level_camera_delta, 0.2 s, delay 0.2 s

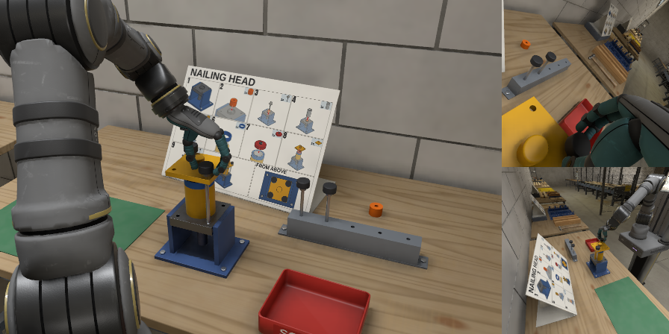R -77 382 720, 0 100 1, 95 0 -31, 31, tips 13 17 104, 20 61 105, 6 61 105. Base. Camera 605, 0 47 88, 100 0 0

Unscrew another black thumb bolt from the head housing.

R499501500498574500499t500500500i500500500m500500500 B500500500
